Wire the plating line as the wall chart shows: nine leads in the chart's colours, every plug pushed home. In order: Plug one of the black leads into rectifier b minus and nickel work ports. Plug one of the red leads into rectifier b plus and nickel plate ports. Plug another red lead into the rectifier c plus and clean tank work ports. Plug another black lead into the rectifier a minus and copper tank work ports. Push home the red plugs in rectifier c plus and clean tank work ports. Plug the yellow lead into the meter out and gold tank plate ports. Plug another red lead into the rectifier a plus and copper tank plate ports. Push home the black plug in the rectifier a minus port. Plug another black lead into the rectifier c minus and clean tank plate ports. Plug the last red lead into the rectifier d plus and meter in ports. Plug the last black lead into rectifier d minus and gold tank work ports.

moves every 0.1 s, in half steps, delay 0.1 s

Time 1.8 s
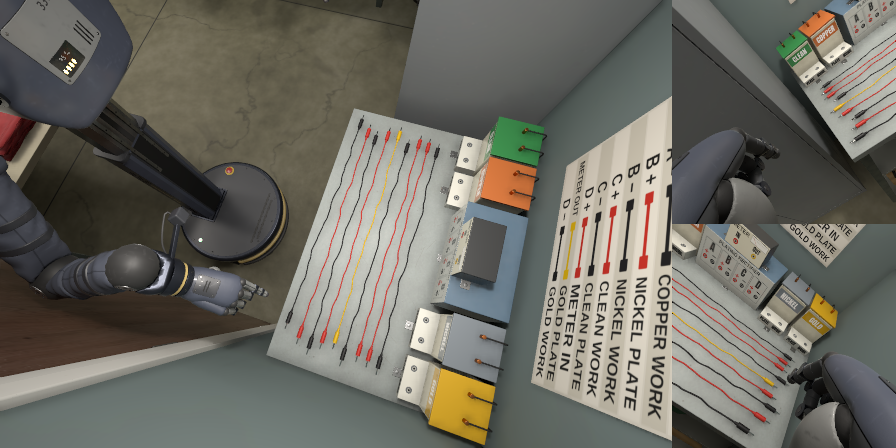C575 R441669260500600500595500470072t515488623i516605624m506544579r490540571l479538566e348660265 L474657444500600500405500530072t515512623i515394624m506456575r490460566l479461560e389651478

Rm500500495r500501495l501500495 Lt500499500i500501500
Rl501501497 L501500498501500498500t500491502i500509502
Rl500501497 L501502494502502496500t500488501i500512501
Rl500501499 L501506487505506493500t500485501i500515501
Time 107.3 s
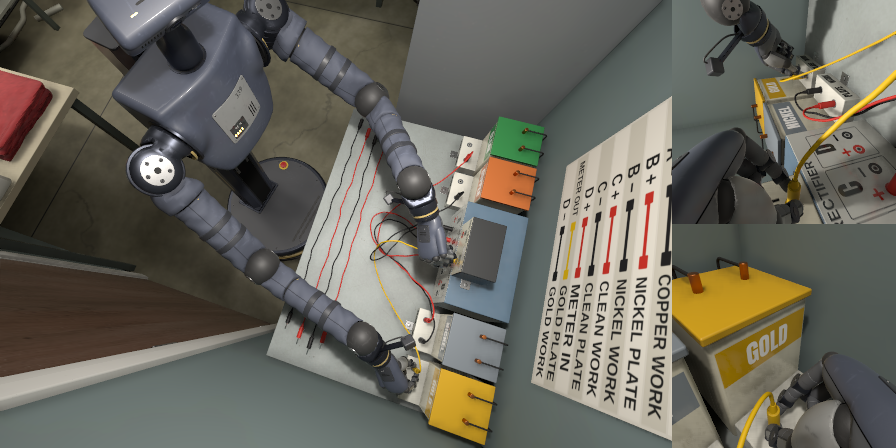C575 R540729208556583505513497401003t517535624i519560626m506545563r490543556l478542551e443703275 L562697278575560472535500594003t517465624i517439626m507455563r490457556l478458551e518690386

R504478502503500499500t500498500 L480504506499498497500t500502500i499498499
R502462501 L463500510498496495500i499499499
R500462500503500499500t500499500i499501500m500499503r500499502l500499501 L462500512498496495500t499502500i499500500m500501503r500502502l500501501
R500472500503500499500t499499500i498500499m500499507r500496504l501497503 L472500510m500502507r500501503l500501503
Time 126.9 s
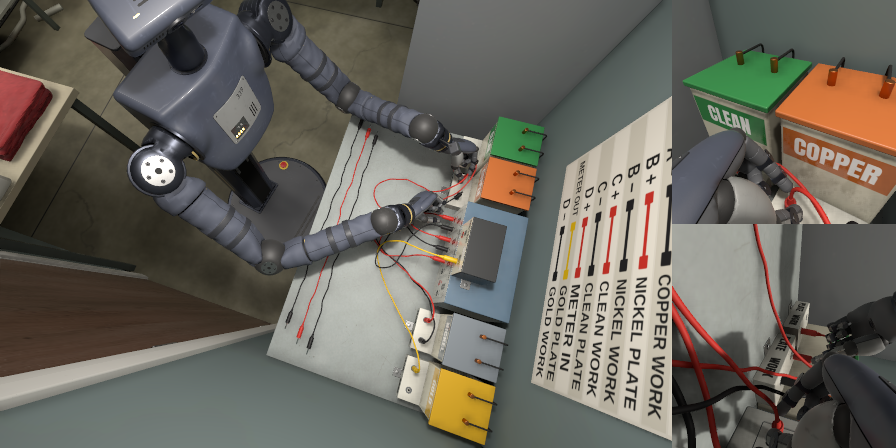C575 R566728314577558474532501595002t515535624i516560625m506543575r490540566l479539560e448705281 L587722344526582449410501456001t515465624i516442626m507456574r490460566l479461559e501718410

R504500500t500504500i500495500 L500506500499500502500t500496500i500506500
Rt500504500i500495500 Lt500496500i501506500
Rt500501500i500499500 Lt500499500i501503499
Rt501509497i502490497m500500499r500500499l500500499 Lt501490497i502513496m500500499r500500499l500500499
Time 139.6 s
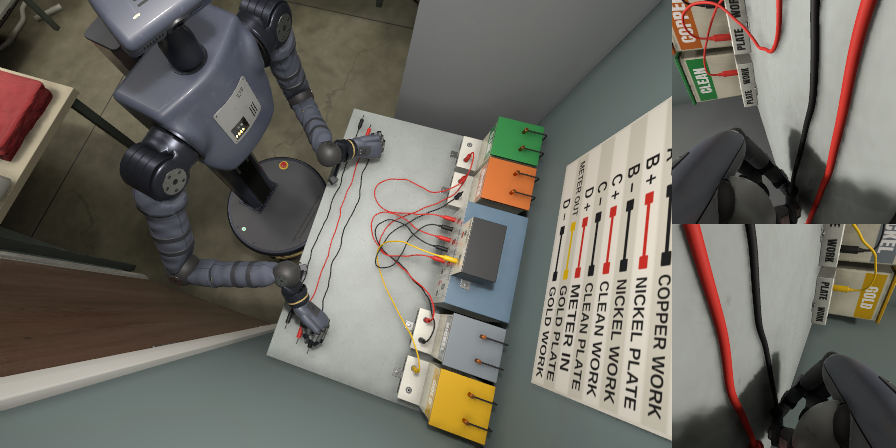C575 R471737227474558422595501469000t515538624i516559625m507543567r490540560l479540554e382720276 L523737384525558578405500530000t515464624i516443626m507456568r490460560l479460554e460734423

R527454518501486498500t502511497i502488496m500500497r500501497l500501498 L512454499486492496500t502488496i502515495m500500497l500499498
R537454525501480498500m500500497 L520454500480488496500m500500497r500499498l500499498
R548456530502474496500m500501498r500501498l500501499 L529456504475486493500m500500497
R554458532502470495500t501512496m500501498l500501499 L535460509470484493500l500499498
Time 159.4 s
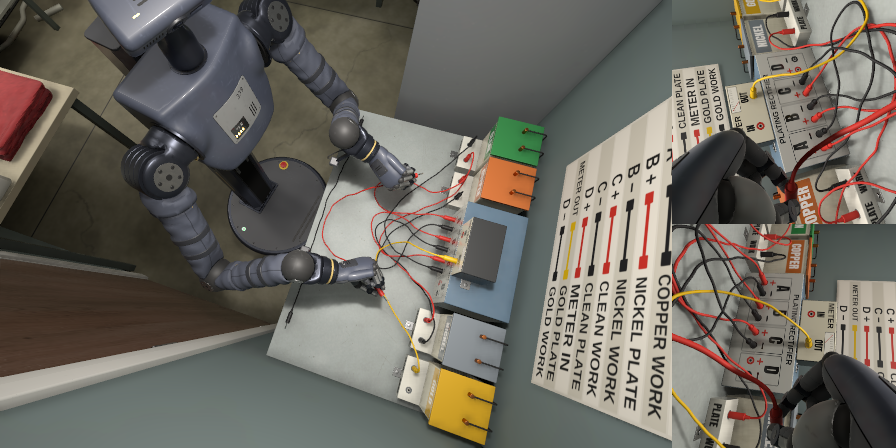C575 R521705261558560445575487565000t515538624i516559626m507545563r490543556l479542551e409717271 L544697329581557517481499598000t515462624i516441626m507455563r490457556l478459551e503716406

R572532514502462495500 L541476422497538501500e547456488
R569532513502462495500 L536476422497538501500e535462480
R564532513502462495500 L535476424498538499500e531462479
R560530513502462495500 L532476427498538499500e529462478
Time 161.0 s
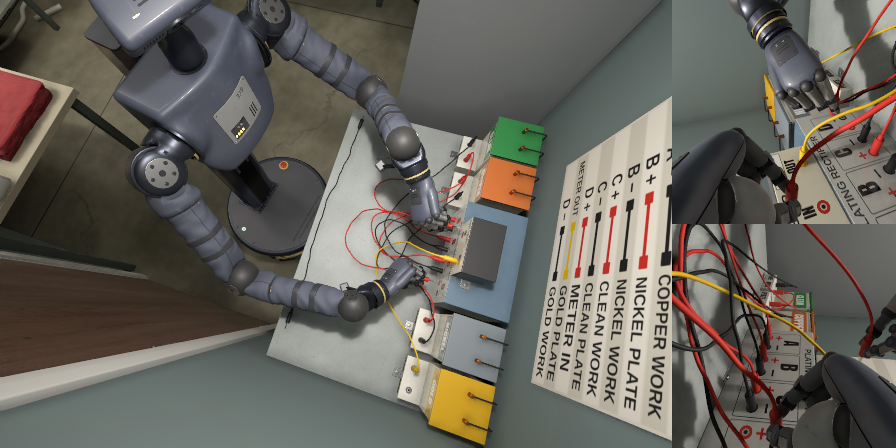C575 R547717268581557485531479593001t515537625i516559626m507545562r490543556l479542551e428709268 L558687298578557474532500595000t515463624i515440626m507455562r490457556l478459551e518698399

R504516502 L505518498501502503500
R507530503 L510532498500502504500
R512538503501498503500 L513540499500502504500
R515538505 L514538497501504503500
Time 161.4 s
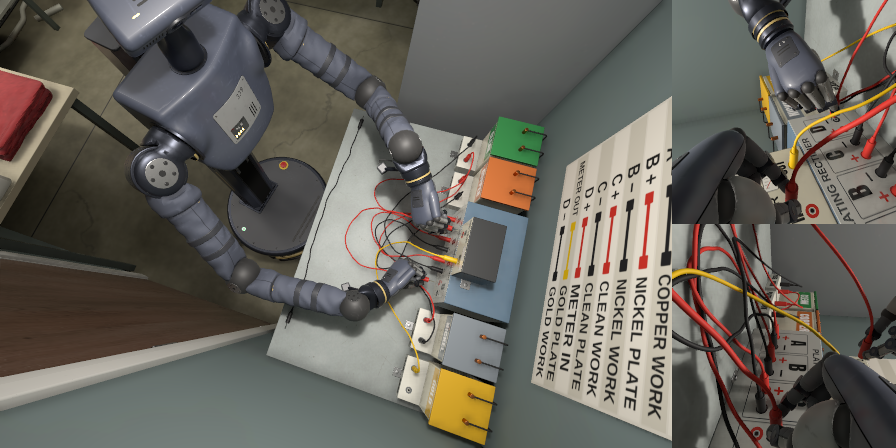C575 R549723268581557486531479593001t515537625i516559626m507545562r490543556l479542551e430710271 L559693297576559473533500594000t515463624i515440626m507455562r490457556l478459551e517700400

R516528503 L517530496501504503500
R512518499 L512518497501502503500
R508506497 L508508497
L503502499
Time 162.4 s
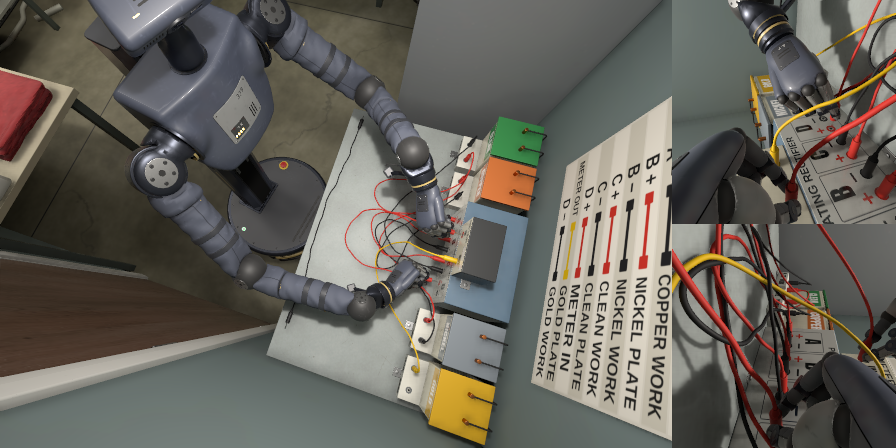C575 R552728268581557486531479593001t515537625i516559626m507545562r490543556l479542551e433709272 L562698296575560472535500594000t515463624i515440626m507455562r490457556l478459551e517700400

R507500499 L507498499
R508498497 L510500498
R508498497 L508500497
R505500498 L505498498
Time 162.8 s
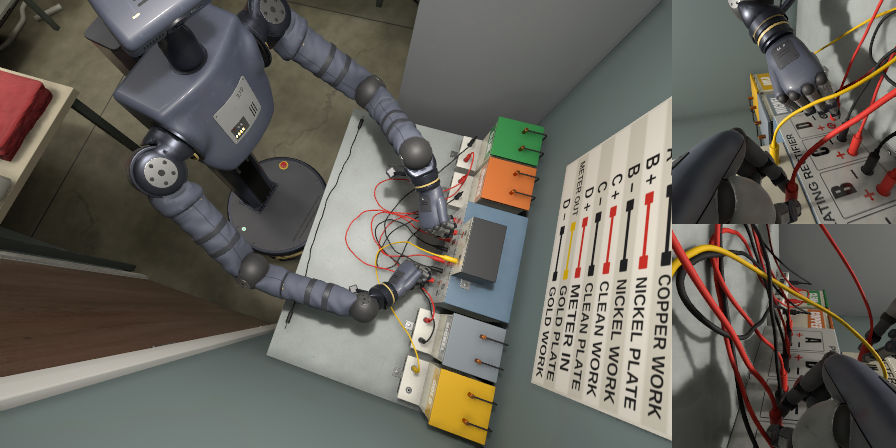C575 R554728268581557487530479593001t515537625i516559626m507545562r490543556l479542551e435708273 L564698296575560472535500594000t515463624i515440626m507455562r490457556l478459551e517699400

L503498499
hold
R502500501
Lt500487495i502514495
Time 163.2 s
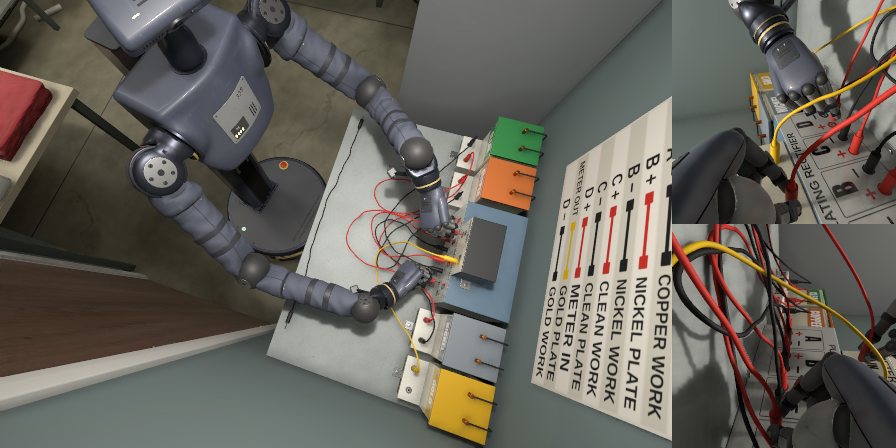C575 R554728268581557487530479593001t515537625i516559626m507545562r490543556l479542551e435708273 L564698296575560472535500594000t516463624i515440626m507455562r490457556l478459551e517699399

hold
R500500500
R503500499 L503500499
R505500498 L505500498
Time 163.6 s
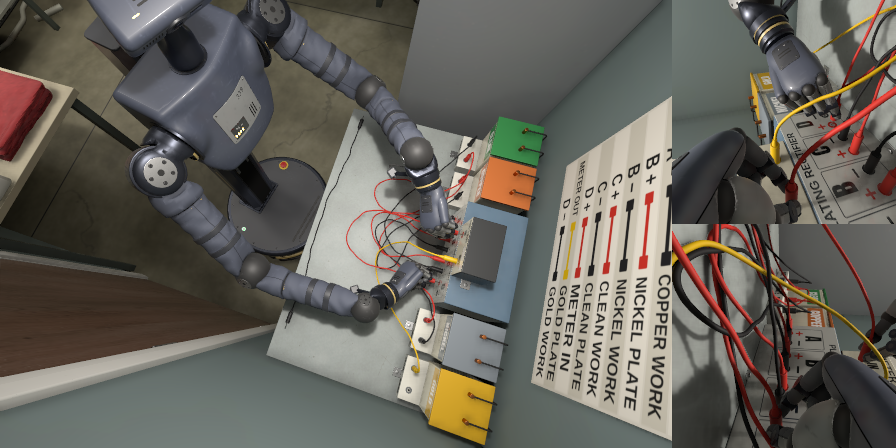C575 R554728267581557487530479593001t515537625i516559626m507545562r490543556l479542551e436708273 L564698296575560472535500594000t515463624i516441626m507455562r490457556l478459551e517699399

R510500498 L511500496t501485495i503515495
R515500496t501516494i503484494 L516502494t501482493i503518493m500500501
R520500494t501519493i503481493 L520502494t501480492i504520492
R521500492t501522491i504478491 L525502493t500477491i504523490
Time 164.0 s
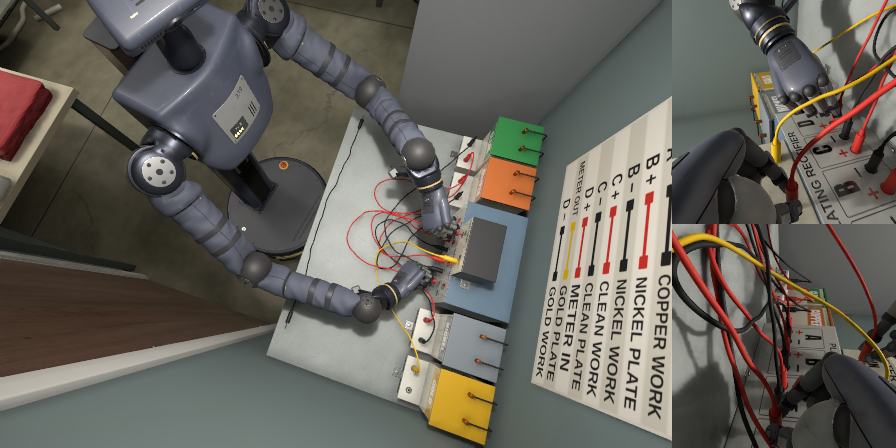C575 R556727267581557487530479593000t516537625i516559626m507545562r490543556l479542551e438706273 L566697295575560472535500594000t517463624i516441626m507455563r490457556l478459551e518698398

R518502495t501524490i504476490 L522502494t500475489i504526488
R516502494t501527488i505474488 L517502496t500474488i503527487
R513504495t500523490i503477490m500499502r500500501l500500501 L514502497t500487495i502513495
R510504498t499511496i500487495m500499505r500498504l500499503 L512502499t499500500i501499500
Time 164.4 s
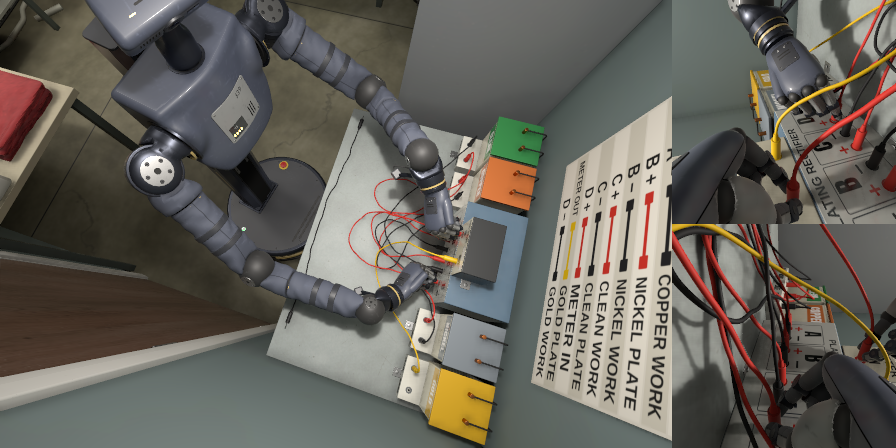C575 R557727267581558487530479593000t517537624i516558626m507545562r490543556l478542551e440706274 L567697294575560472535500594000t517463624i517441625m507455563r490457556l478459551e518697398

R505504498t498498499i500500499m500500507r500497508l501498507 L507504499t500502500i501498500
R501502498t498495500i500504500m500499506r500498505l500499504 L502504501498498499500t500503500i501497500
R489502504t497495500i499504500m500500504 L487504505499498497500t500503500i500498500
R474502510500502500500t498496500i499503500r500500502l500500502 L467502510500496496500
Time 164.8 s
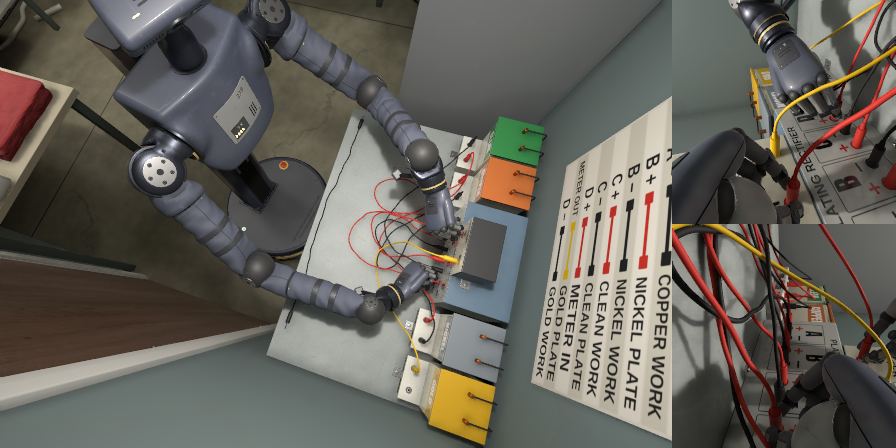C575 R557728267581558487530479593005t516533624i516561625m507544570r490540562l478540556e438707273 L567698295575559472534500594005t517466624i518437626m507455563r490457556l478459551e518698399

R466502513499502497500t499498500m500500502l500500502 L460500511500496496500i500499500
R471500511i500501500m499500502r500500502 L467500510499496497500i499500500m500500501r500500501l500500501
R482502505t500501500i500499500m499500502r500500502l500500501 L482502505t499501500m500501505r500502504l500500503
R495502502i500499500m500500502 L495502502t498501500m500500506r500501503l500501503
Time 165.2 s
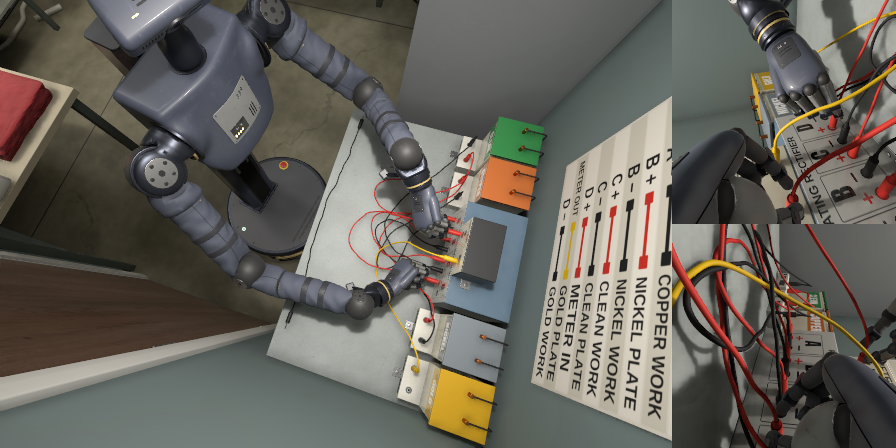C575 R551728269581556486531479593008t515531624i515563625m506544572r490540565l478540558e431711273 L560698297577558474532500595006t517467624i517437626m507455565r490458557l478459552e515702401

Lt498501500i499501500m499500506r500502506l501502505
Rl501499501 Lt499501500m499499504l501501503
Lm500500502r500500504l500500503
Lm500500502r500500502l500500502
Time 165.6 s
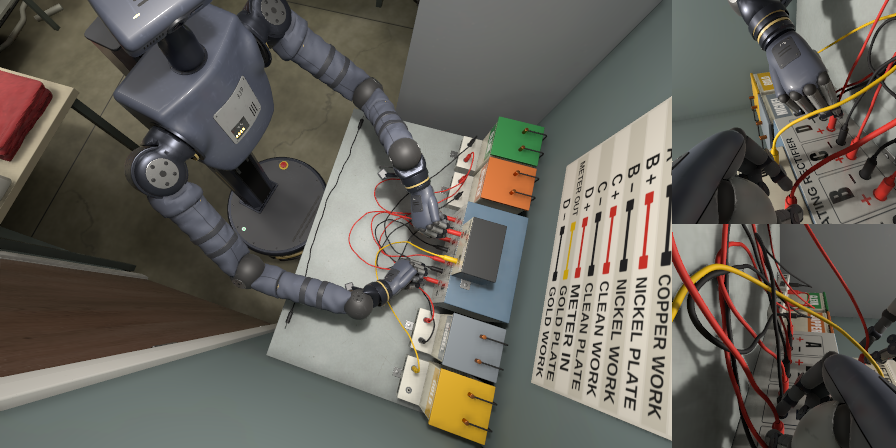C575 R550728269581557486531479593007t515532624i515562625m507544574r490540566l479539560e431711273 L560698297577558474532500595007t515468624i516438626m506455571r490459564l478460557e515702401

Rt500505500i500495500 L500500500t500495500i500506500m500502503r500500503l501501503
R503500499 L500502500l501501502
R503500499501502498500t500505500i500495500 L501502498i501507500m500501502
R503500499t500505500i500495500 L503502499501500498500t500496500i501507500
R503500499t500504500i500495500 Lt500496500
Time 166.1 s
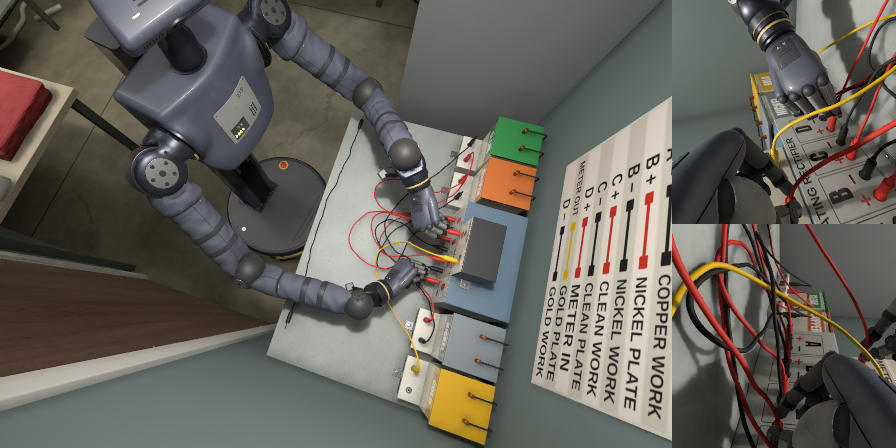C575 R551728269581556485531479593000t515537624i516557626m507544574r490540566l479539560e431711273 L560698297577558474532500595000t515464624i516444626m506457574r490460566l479461560e515702401

Rt500501500i500498500 Lt500496499i501506498
Rt501511497i502488496m500499499r500500499l500500499 Lt501486495i503516494m500500498r500500498l500500498
Rt502520493i504479492m500500497r500500497l500500497 Lt502478491i504524489m500500497r500500497l501500497
Rt503525490i505475489l501500497 L503502499t502476490i504526488m500500497
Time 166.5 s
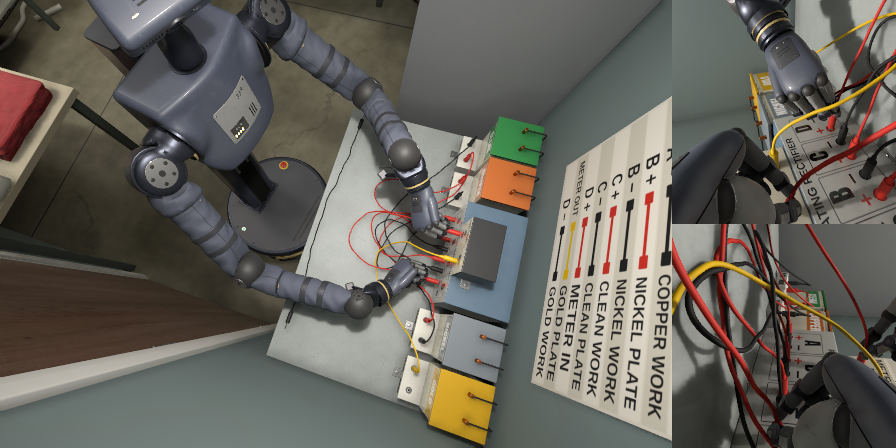C575 R551728269582556485531479593000t515538625i516555626m507544573r490540565l479539559e431711273 L560698297578557474532499595000t516462624i518446626m506457573r490460565l478461558e515702401

R505500498m500500497r500500497 L505500498m500500497r500500497l501499497
R513500495i505475489m500500497r500500497l501501497 L512500497m500500497r500500497
R524500491m500500497 L525500493m500500497l500500498
R533498488m500500497r500500497l500500498 L535500489m500500497r500500497l500500498
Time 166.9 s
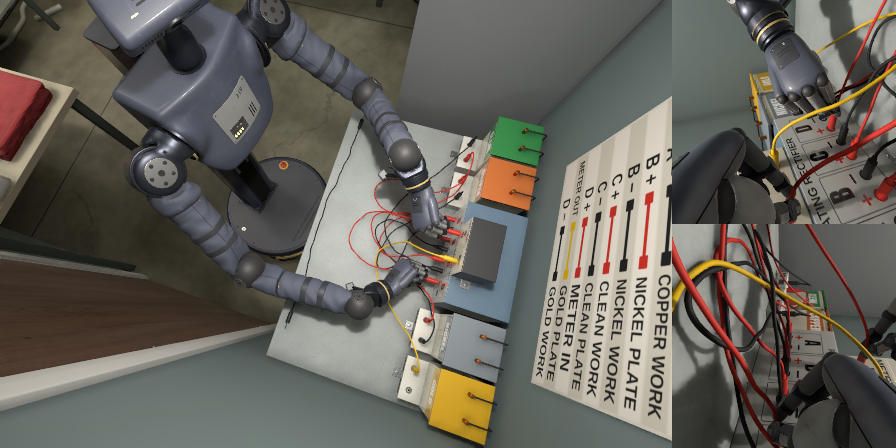C575 R551728269581556486531479593000t516539625i516554626m507544569r490540561l479540555e433710273 L560698296578558474532500595000t515462624i517447626m506456569r490460561l479460555e516701400

R539500486i505475488m500500497r500500497l500500498 L542502490
R534504487 L541506492m500500497r500499497l500499498
Rt500526489m500500497r500501498l500501498
R532506488 L533508495m500500497r500499498l500499498
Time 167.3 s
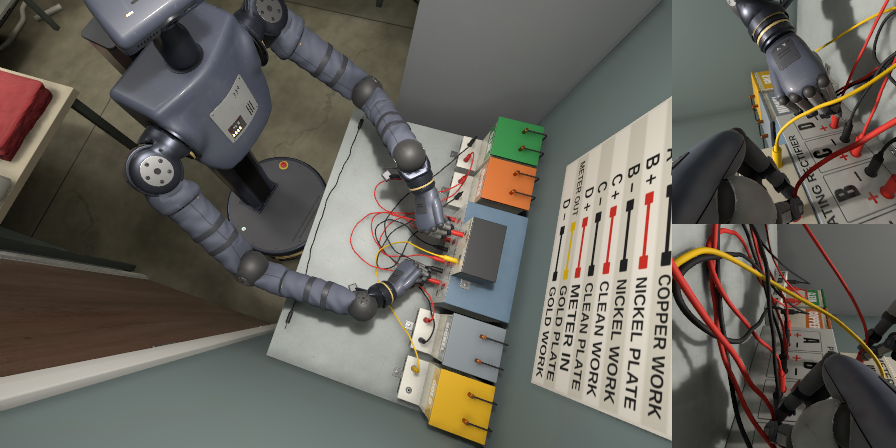C575 R553727268581557486530479593000t519538625i517553626m507544566r490540558l479540553e436708274 L562697295578557473533500595000t518461624i517450625m506456566r490459558l478460553e517699398

L530518496t499482492i503518491m500499498r500499499
Rt499523491i504480491m500501499r499501499l500501499 Lt500481492i504519491r500499499l500499499
R530506487t498517494i503485494m500501500 L527520494t500480491i504520490m500499499r500499499
R527506488t497512496i502491497m500500501r499501501l500500501 L521520496t500480491r500499499
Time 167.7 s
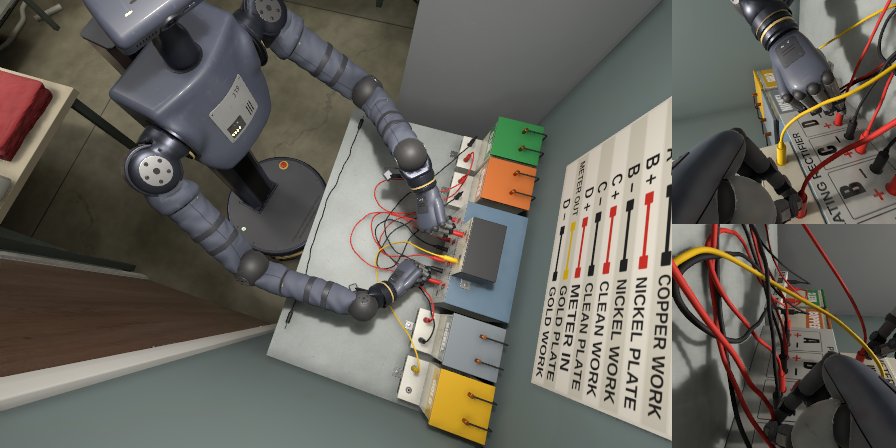C575 R553727268581557486530479593000t519537625i516553626m507544564r490541557l479541552e436708274 L563696295578557473532500595000t518459624i517451625m506456563r490458557l478459551e517699398

R520506489t497511497i501492498m500499503r500500501 L509520500t501481492i504521490
R512506492t495506498i498496498m500499504r500500502 L501520503t500489495i502511494m500501503r500500502l500501501
R506502496t496497499i498505499m500500506r501498503l501497503 L494516504501500503500t499503499i500496499m500502507r500502507l501502505
R497494497t497492499i498513500m500500506r500499506l500499504 L486506507t499512501i499486500m500500508r500502508l500501505
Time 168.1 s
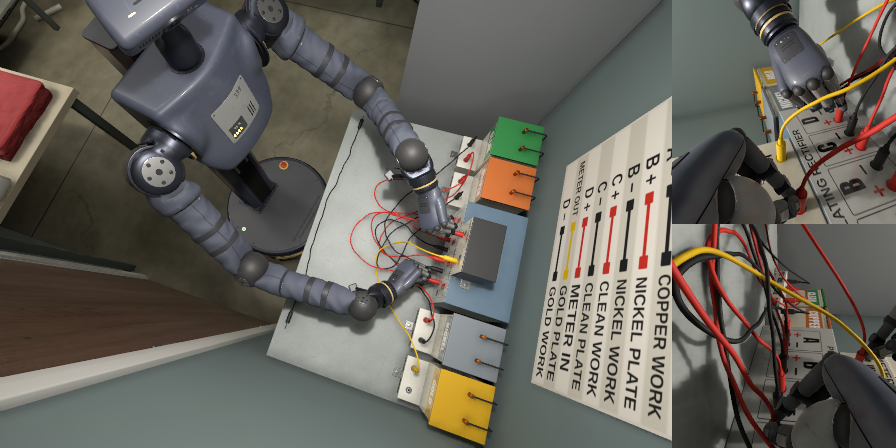C575 R553727268581556486531479593000t518536625i517553626m507544567r490541559l478541553e434710273 L564696295578556474532500595000t516459623i517449625m506456565r490458557l478459552e517700399

R484480497t497492499i498513499m500500506l500499504 L476494509t499513501i498486500m500500508r500501506l500501504
R468466499500502500500i498510499m500499503r500500504l501499503 L468474512500498500500i498487500r500500504
R460456498500506500500i499502499m500500502l501499502 L466462518500494500500i499495501m500500502l500500502
R459458493499514502500r500500502l501500502 L471472531500486500500i500500501m500500501l501500502
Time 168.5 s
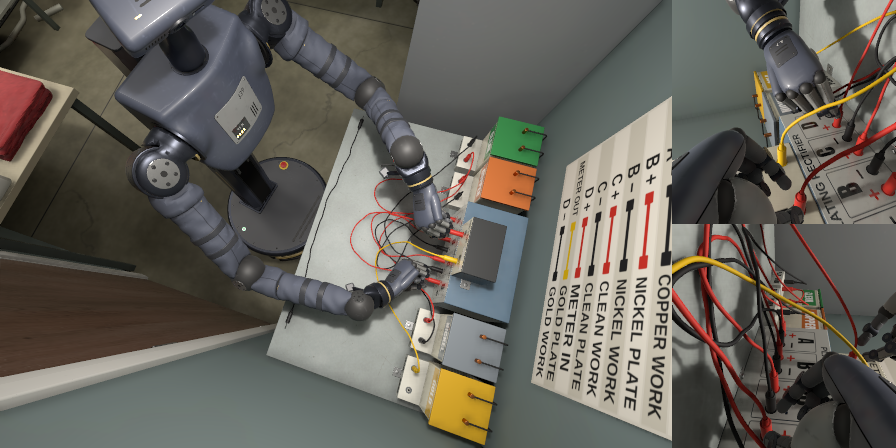C575 R550723268581556485532479592011t515529624i515566625m507544574r490540564l478539557e430710271 L560694297578557474531500595010t515471624i515435625m506456574r490460565l478460557e517700400

R463466486498520504500 L480490541500480500500
R465474480498528504500l500501501 L489512554500472500500
R466480478498534504500 L494524565500466500500l500500501
R459482478498536505500 L491530570502464501500
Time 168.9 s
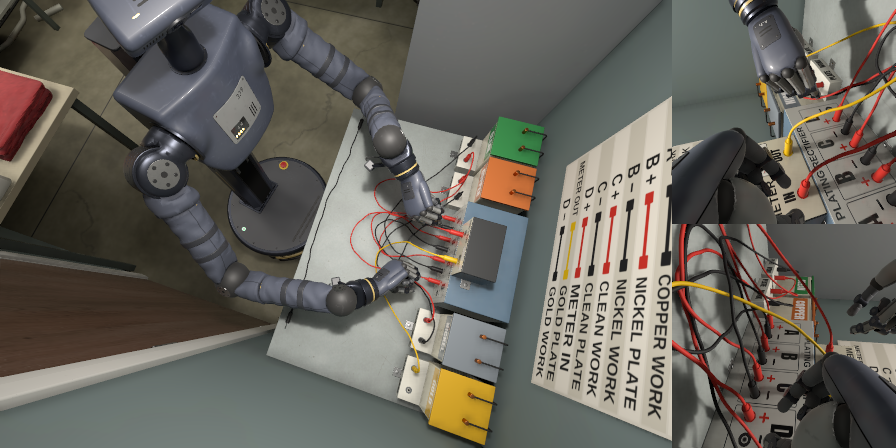C575 R540715264576558470549481585012t515528624i515566625m507544574r490540566l479539559e418712267 L555692308581557488514500599012t515472624i515434626m506456574r490460566l479460558e513705405

R457480474498536505500t500501500 L488532571502462501500e468538523
R451482472498538505500 L485532574500462500500e465538524
R448482473498538505500 L482532575500462500500
R444482473498538505500 L481532579503462499500
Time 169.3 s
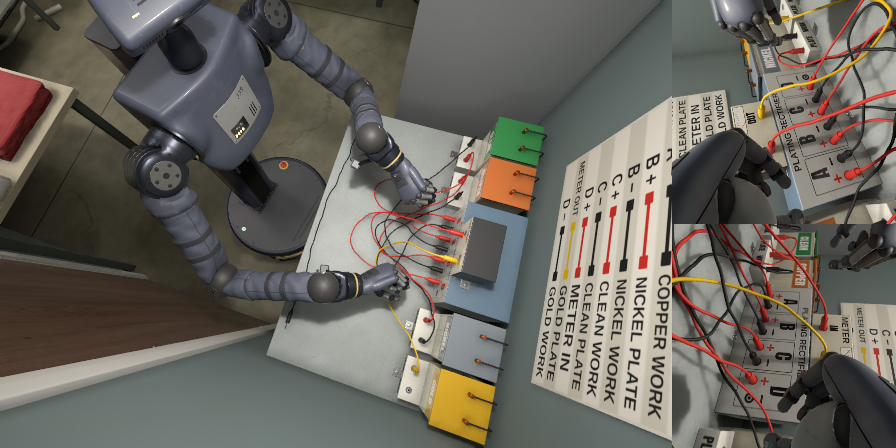C575 R530711257562560449571485569011t515529624i515566625m507544574r490540566l479539559e411715269 L552699325581557510487501599012t515472624i515434626m506456574r490460566l478460559e507713411

R440482474498538504500 L476532579503462499500
R434490476498538504500 L472532579500464500500
R433498477498536505500 L469534580500464500500
R433512479499536508500 L467536580502464501500
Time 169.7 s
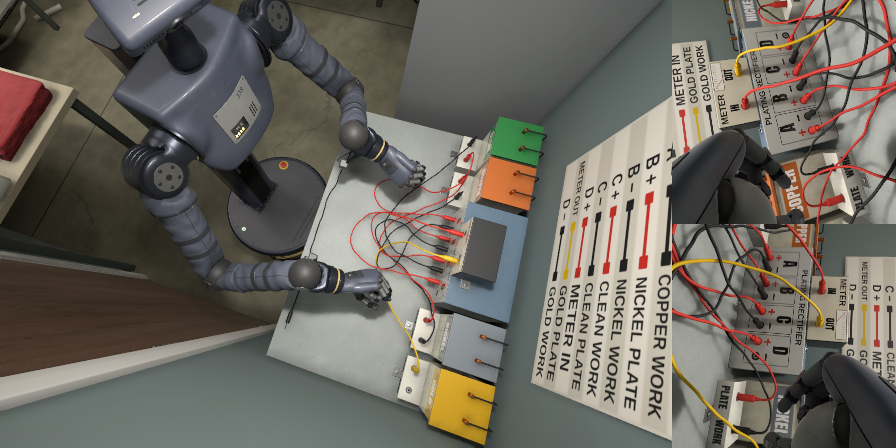C575 R515708251544561434587488547011t515529624i515566625m507544574r490540566l479539559e405720274 L547706343575557532461501592012t515472624i515434626m506456574r490460566l478460559e499720418

R429524482499536506500 L466536579502464501500
R426534485498534505500 L462538577502464501500
R423538486498534505500 L457538577502466501500e444530528
R422540490498534505500 L454538576502466501500e412540521
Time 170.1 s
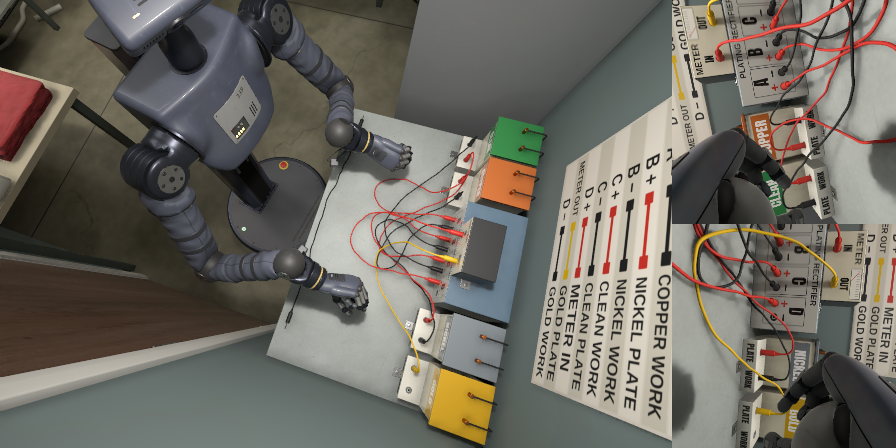C575 R499714247523561425597492523011t515529624i515566625m507544574r490540566l479539559e396725282 L538714361564558551438500578012t515472624i515434626m506456574r490460566l478460559e489725425

R419540491498536505500 L451538577502466501500e386544511
R415538494498536505500 L447538575503466499500e373538510
R414538497498534505500 L446538574503466499500e387526518
R412536501497534507500 L443538575502466501500
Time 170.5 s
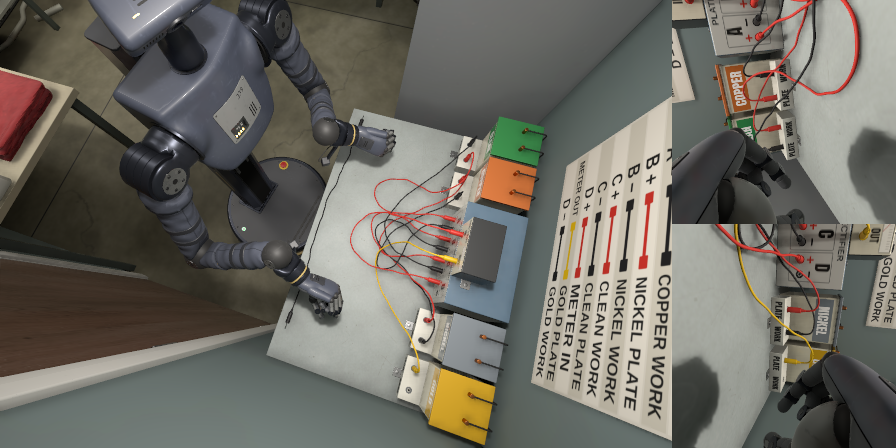C575 R480722245501561421600495497011t515529624i515566625m507544574r490540566l479539559e385729293 L527722378549558565420500560012t515472624i515434626m506456574r490460566l478460559e465733428

R414536502499534508500 L442538573502466501500
R422532503498530505500 L446534564502470501500e433498529
R432528505498526504500 L452528551502474501500e423498517
R452518505498518504500 L465520535500482500500e441496509
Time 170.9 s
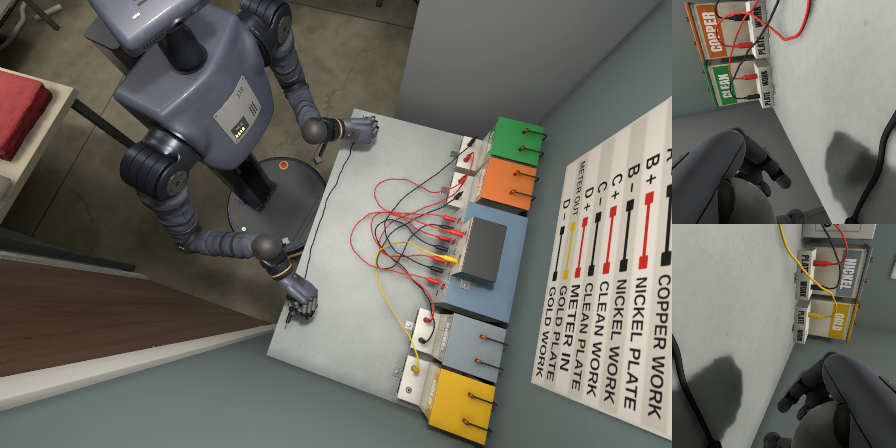C575 R461729245480559422597499474011t515529624i515566625m507544574r490540566l479539559e376730305 L514729394533558575408500540012t515472624i515434626m506456574r490460566l478460559e449733435

R471510502499512502500 L480512522501488498500
L492506509
R500502500
hold
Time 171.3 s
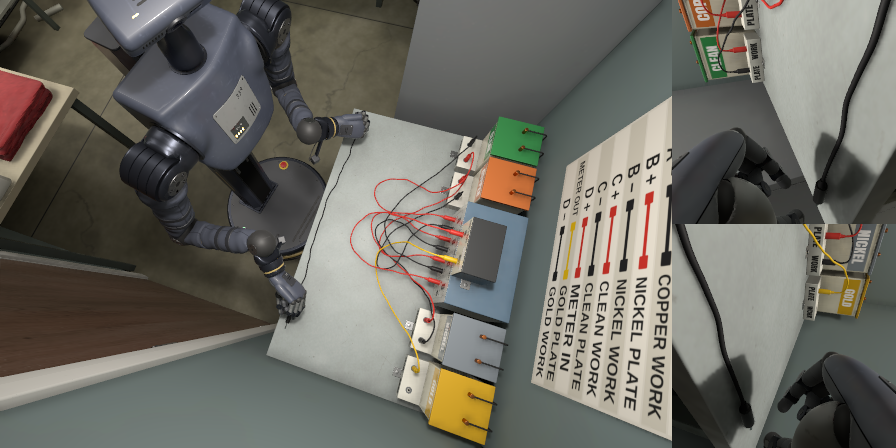C575 R456731246473559424594499467011t515529624i515566625m507544574r490540566l479539559e374730307 L510732398527557577406500533012t515472624i515434626m506456574r490460566l478460559e445732436

hold
R499508497499500502500 L503508503
R496518494 L505516509
R495528491499500502500 L505526513499500502500
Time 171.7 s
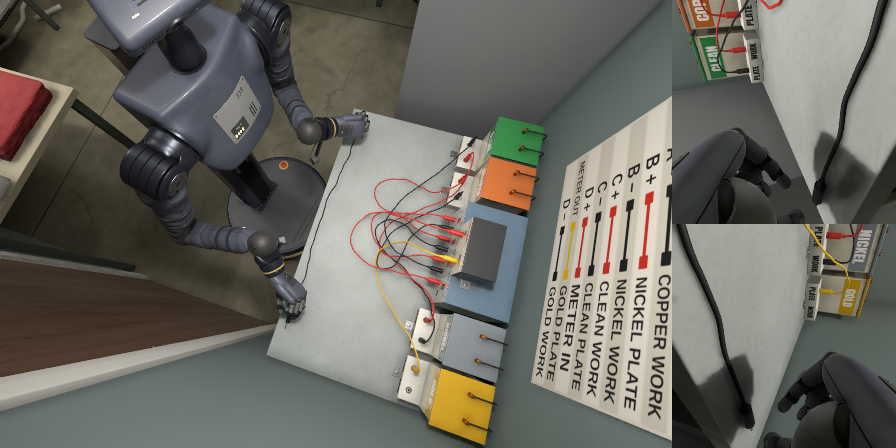C575 R455732245473558423594500467011t515529624i515566625m507544574r490540566l479539559e373730307 L510733398527557577406500533012t515472624i515434626m506456574r490460566l478460559e445732438

R496532489 L505530513
R499530493 L503528508
R499524497t500503500i500497500 L501522503t500497501i501506500
R500516500t500504500 L500516500i501507500
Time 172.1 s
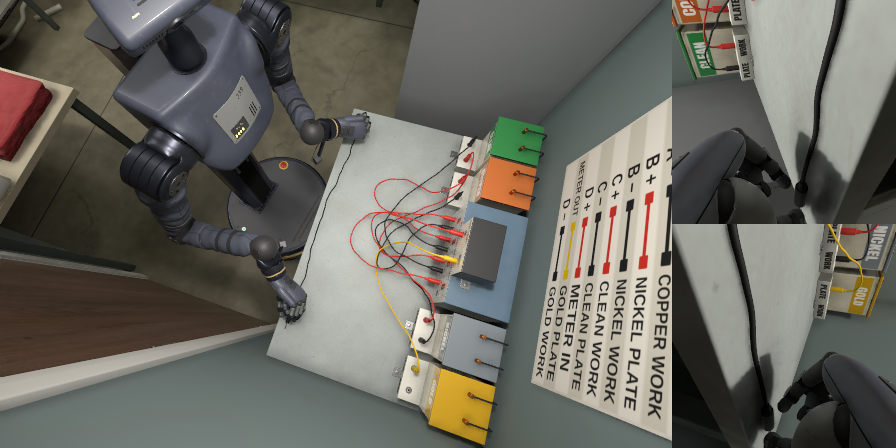C575 R455739243472558423594500467011t515529624i515566625m507544574r490540566l479539559e371729308 L511739400527557577406500533012t515472624i515435626m506456574r490460566l478460559e443731441

R500508500t500504500i501496500 L500510500t500496500i501507499
R500504500t500504500i500496500 Lt500494500i501507500
Rt500504500 Li501507500
Rt500504500i500496500 Lt500495500i501508499
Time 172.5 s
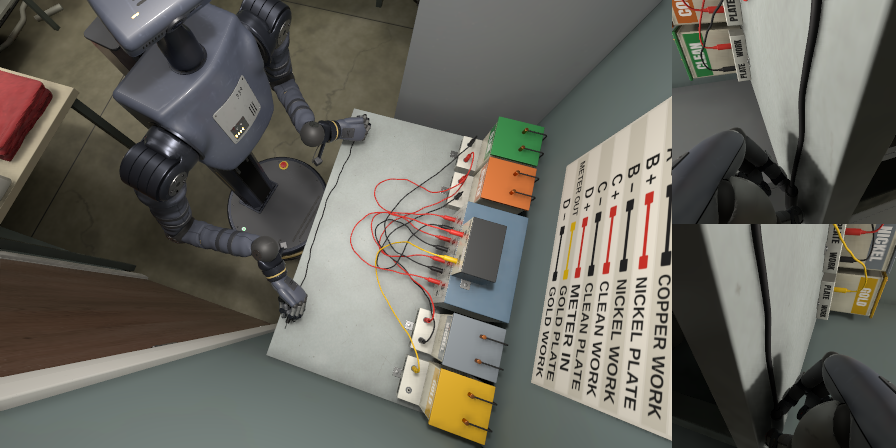C575 R455740243473558423594500467005t515533624i515562625m507544574r490540566l479539559e371729309 L511740400527557577406500533004t515467625i516441627m506456574r490460566l478460559e443731441

Rt501504500i501495500 Lt500495498i501509497
Rt501504500i501494500 Lt502484494i504519492m500500497r500500498l500500498
Rt501504498i501494498 Lt503475489i505529486r500500497
Rt502515495i503484494m500500498r500500498l500500498 Lt503473488i506531484m500500497l501500497
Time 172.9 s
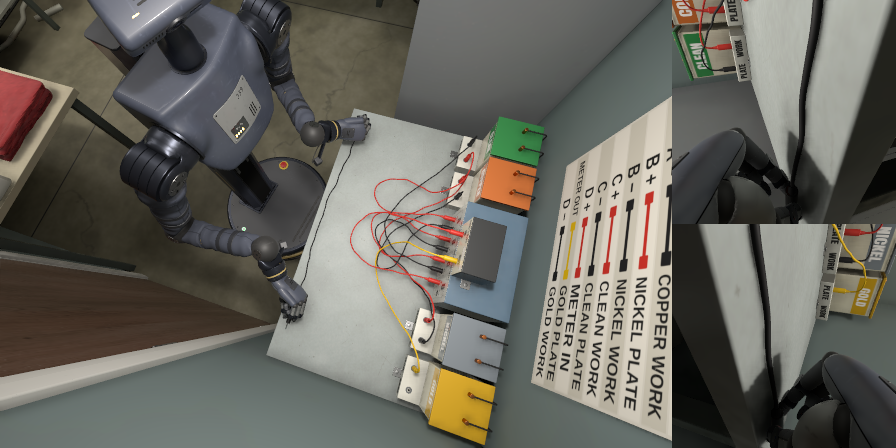C575 R455740243473558423594500467002t515536625i515561626m507544574r490540566l479539559e371729309 L511740400528557577406501533000t515464624i516442626m506456573r490460565l478460558e443731441

Rt503524489i505475488m500500497r500500497 L497506501501500503500t503475489m500500497r500500497
Rt503526488i505472487m500500497r500500497l501500497 Lm500500497r500500497l501499498
R499502502t503526488m500500497r500500497 L497502501t504475489i506531485m500500497l500500498
R498496504t503525489m500500497r500500497l501501498 L496494498m500500497r500500497l500500498
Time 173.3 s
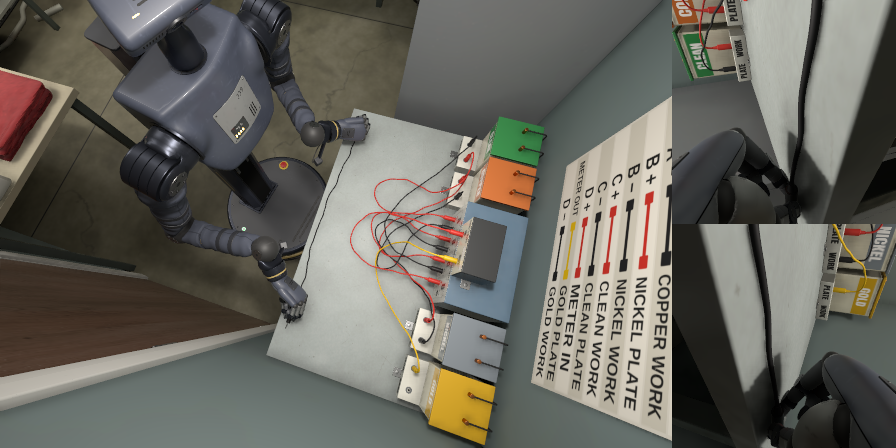C575 R455740243473558423594500467000t515538623i516560625m507544571r490540563l479539557e371729309 L511740400527557577406500533000t514464624i516443626m506456569r490460561l479460555e443731441

R502484505m500500497r500500497l500500498 L499484493
R507470505501502498500t503523490i504474488m500500497r500500497l500500498 L500468485500504500500t503481492i504524489m500500497r500500497l500499498
R512460499503506493500t502515494i502482493m500500497l500500498 L506460472500508500500t503489496i503516494m500500497l500499498
R518456493506510487500t501510496i501487495m500500497r500501497l500501498 L513458460500512500500m500500497r499499498l500499498
